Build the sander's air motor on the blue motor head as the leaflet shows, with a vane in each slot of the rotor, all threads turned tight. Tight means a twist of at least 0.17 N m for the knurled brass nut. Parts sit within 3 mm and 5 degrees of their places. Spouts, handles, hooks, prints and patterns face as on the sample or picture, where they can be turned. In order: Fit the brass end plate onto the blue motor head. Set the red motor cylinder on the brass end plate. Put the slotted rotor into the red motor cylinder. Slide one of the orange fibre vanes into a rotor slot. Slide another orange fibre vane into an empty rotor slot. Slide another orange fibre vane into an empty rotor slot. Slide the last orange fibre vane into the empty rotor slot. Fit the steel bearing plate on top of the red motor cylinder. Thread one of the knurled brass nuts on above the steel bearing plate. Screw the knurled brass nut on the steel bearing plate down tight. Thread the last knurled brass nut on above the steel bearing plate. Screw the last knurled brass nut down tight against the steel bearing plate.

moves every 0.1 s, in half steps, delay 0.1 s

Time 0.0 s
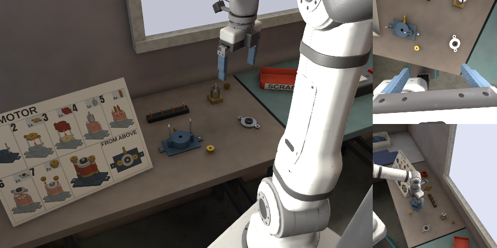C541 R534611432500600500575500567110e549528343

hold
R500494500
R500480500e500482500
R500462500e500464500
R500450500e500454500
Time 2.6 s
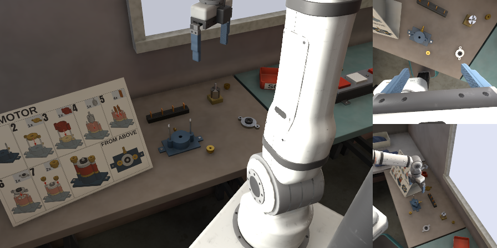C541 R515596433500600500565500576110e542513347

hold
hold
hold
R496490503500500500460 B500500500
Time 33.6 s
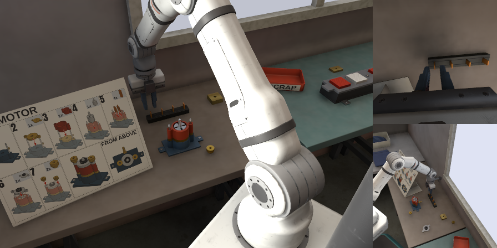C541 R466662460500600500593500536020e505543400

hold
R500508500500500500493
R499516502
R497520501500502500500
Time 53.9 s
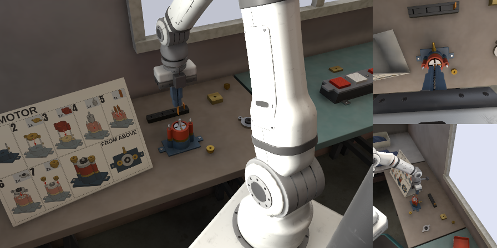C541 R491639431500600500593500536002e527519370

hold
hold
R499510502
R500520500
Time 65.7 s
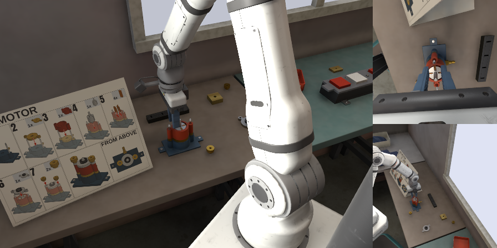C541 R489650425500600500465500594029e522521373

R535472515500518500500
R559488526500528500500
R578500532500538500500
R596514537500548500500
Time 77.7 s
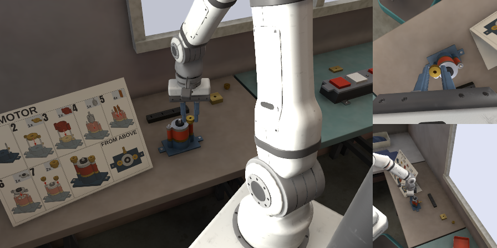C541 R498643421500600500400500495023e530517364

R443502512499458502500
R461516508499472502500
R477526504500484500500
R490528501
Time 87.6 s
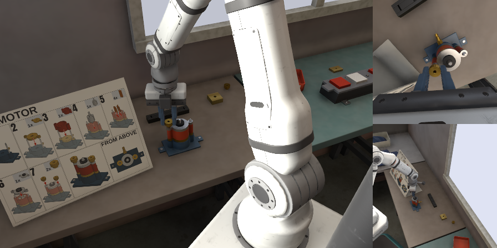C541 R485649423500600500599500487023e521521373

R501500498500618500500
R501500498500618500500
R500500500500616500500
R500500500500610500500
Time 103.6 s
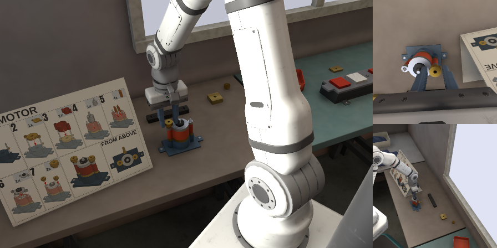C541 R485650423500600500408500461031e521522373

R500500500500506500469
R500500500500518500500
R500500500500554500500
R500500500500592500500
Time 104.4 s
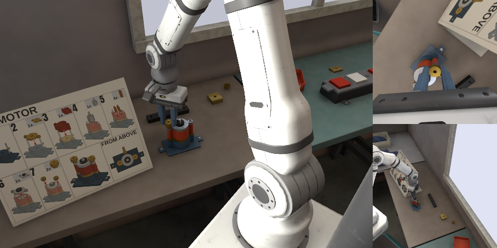C541 R485650423500600500411500546024e521522373

R502500501500618500500
R503500499500618500500
R503500499500616500500
R503500499500616500500
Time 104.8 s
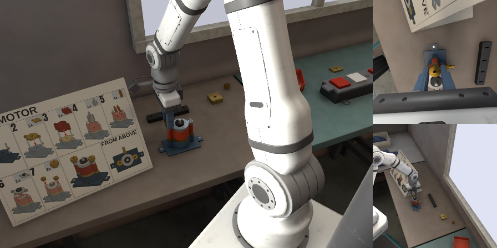C541 R485650423500600500474500597024e521522373

R503500499500618500500
R503500499500618500500
R503500499500618500500
R503500499500616500500
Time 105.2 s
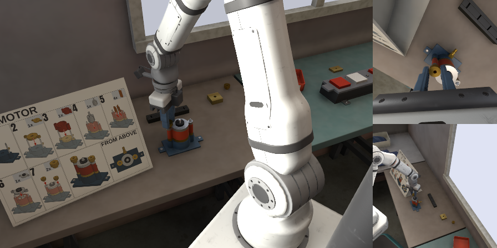C541 R485650423500600500554500584024e521522373

R503500499500616500500
R501500498500618500500
R501500498500618500500
R501500498500618500500
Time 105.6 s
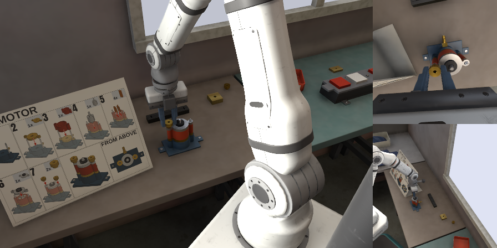C541 R485650423500600500598500517024e521522373

R501500498500616500500
R501500498500616500500
R501500498500618500500
R501500498500618500500
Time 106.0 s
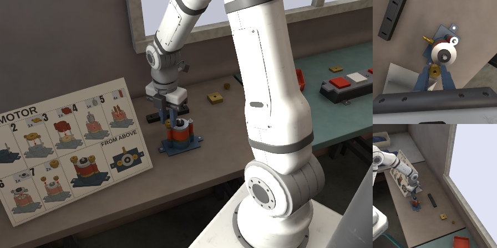C541 R485650423500600500580500439024e521522373

R501500498500618500500
R501500498500610500500
R501500498500570500500
R501500498500528500500
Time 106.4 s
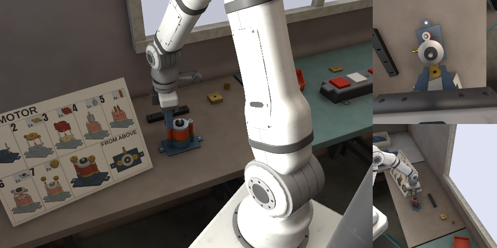C541 R485650423500600500513500401024e521522373

hold
hold
R500500500500494500510
R500500500500482500507
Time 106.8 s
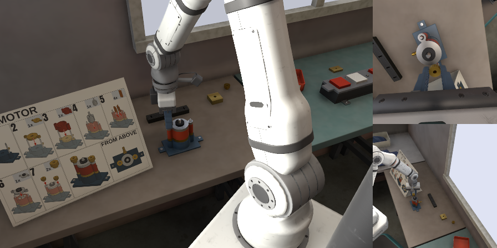C541 R485650423500600500508500400024e521522373

R500500500500444500500
R500500500500406500500
R500500500500386500500
R500500500500384500500
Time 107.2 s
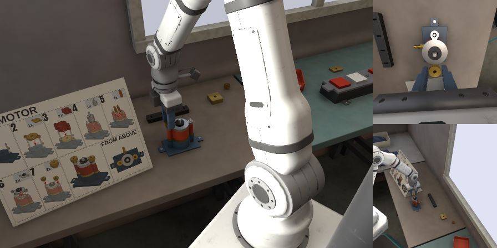C541 R485650423500600500552500415031e520522373

R500500500500384500500
R500500500500382500500
R500500500500382500500
R501500498500384500500
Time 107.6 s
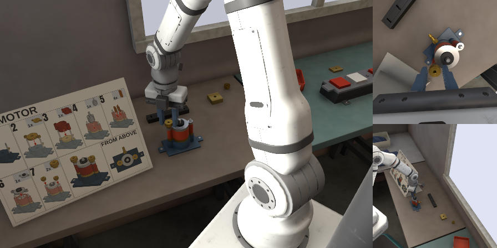C541 R485650423500600500598500481031e520522373

R501500498500384500500
R500498500500382500500
R500498500500382500500
R502500501500384500500
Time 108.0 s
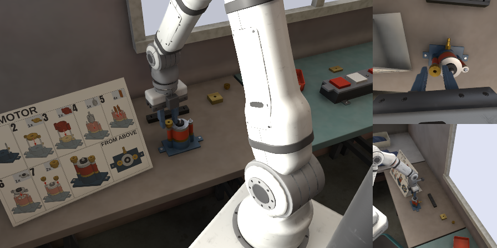C541 R485650423500600500581500559031e521522373

R502500501500384500500
R500500500501382498500
R500500500501382498500
R500500500500382500500
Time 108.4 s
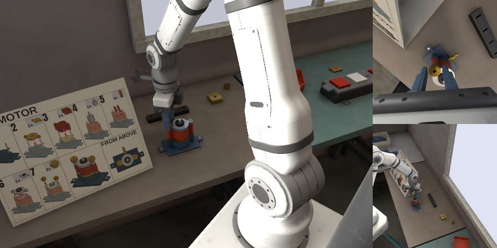C541 R485650423500600500511500599031e521522373

R500500500500384500500
R500500500500384500500
R500500500500382500500
R500498500500382500500
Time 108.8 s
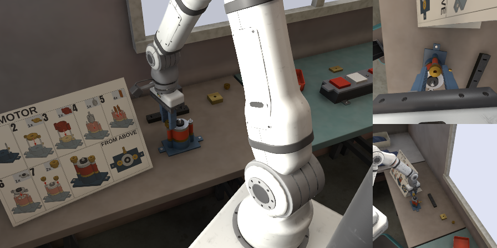C541 R485650423500600500434500575031e520522373

R500498500500384500500
R500500500500384500500
R500500500500384500500
R500500500500390500500
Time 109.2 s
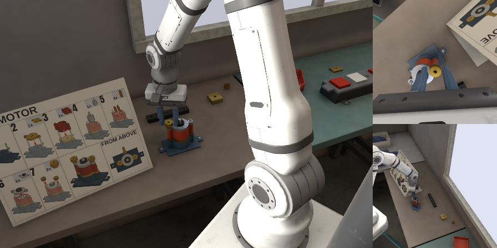C541 R485650423500600500400500503031e520522373

R500500500500428500500
R500500500
R500500500500496500500
hold
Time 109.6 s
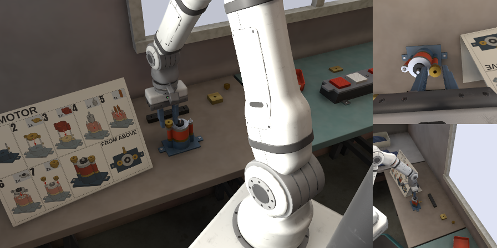C541 R485650423500600500408500461031e520522373

R500498500500500500469
R500498500500506500500
R500500500500518500500
R500500500500554500500
R500500500500592500500
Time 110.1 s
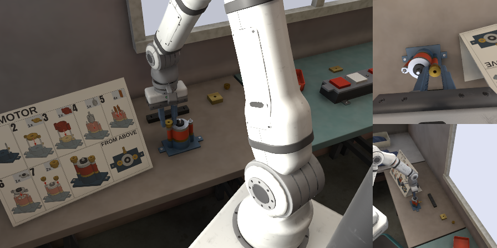C541 R485650423500600500405500470024e520522373

R500500500500612500500
R500500500500616500500
R500500500500618500500
R500500500500618500500
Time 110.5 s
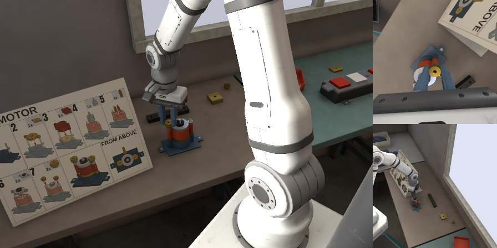C541 R485650423500600500411500546024e520522373

R500500500500618500500
R500500500500618500500
R500500500500618500500
R501500498500616500500
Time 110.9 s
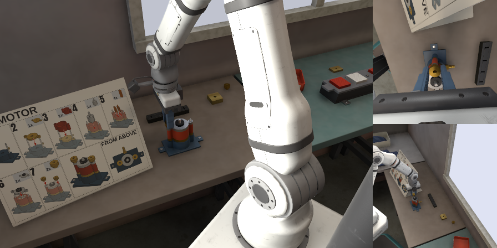C541 R485650423500600500474500597024e520522373

R501500498500616500500
R501500498500618500500
R501500498500618500500
R501500498500616500500
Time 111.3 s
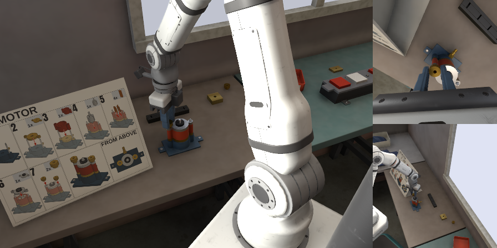C541 R485650423500600500554500584024e520522373

R501500498500616500500
R501500498500618500500
R501500498500618500500
R501500498500618500500
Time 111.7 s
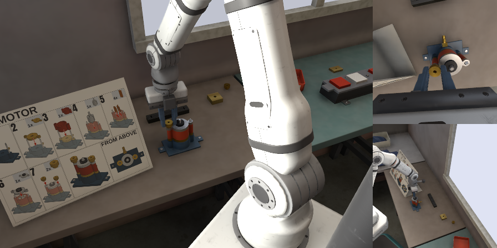C541 R485650423500600500598500517024e521522373

R501500498500616500500
R501500498500616500500
R501500498500618500500
R501500498500618500500
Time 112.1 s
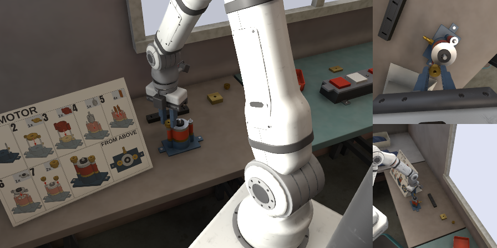C541 R485650423500600500580500439024e521522373

R501500498500616500500
R501500498500608500500
R501500498500572500500
hold
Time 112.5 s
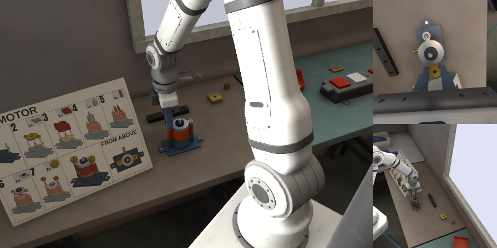C541 R485650423500600500514500401024e521522373

hold
hold
R500500500500500500510
R500500500500500500507
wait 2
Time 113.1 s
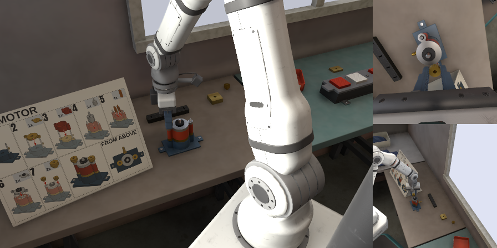C541 R485650423500600500508500400024e520522373

hold
hold
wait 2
R500500500500456500500
R501500498500414500500
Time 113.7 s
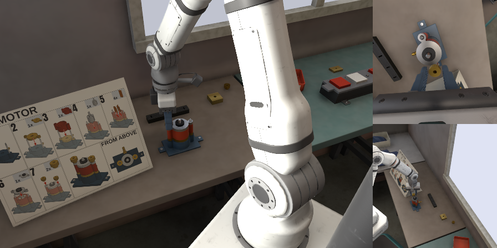C541 R485650423500600500510500401031e520522373

R501500498500392500500
R500500500500392500500
R500500500498392499500
R500500500498392499500
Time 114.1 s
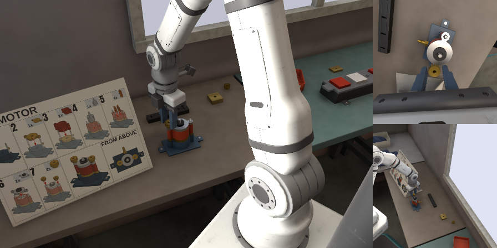C541 R485650423500600500575500434031e521522373

R500498500500390500500
R500498500500390500500
R500500500500390500500
R500500500500392500500
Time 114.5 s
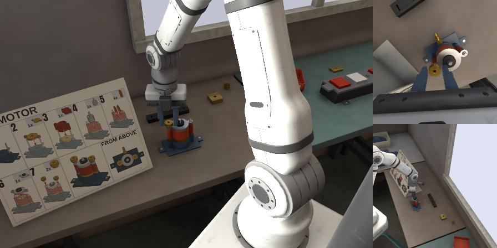C541 R485650423500600500600500505031e520522373

R502500501500392500500
R502500501500390500500
R500500500500390500500
R500500500500398500500
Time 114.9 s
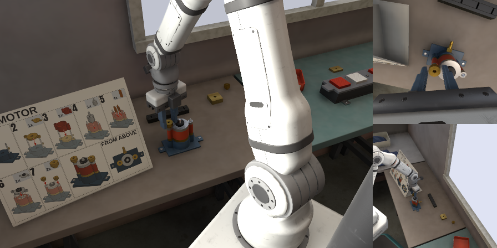C541 R485650423500600500568500574031e520522373

R500498500500434500500
R500500500
R500500500500496500500
hold
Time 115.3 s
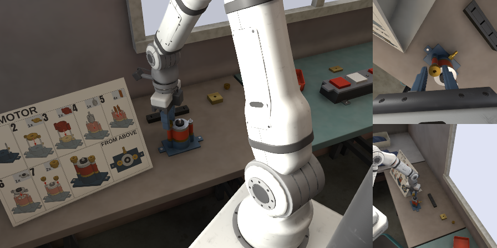C541 R485650423500600500535500594031e520522373

hold
R500500500500506500469
R500500500500518500500
R500500500500546500500
R500498500500574500500
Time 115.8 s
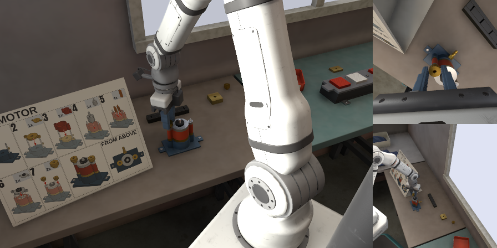C541 R485650423500600500539500592025e520522373

R500498500500590500500
R500498500500594500500
R500498500500596500500
R500498500500596500500
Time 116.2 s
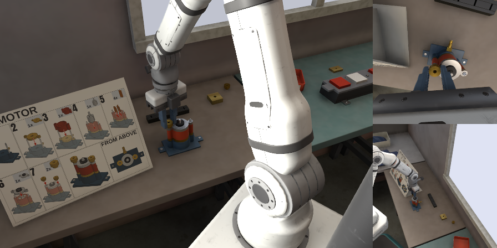C541 R485650423500600500583500555024e520522373

R500498500500596500500
R500498500500590500500
R500498500500560500500
hold
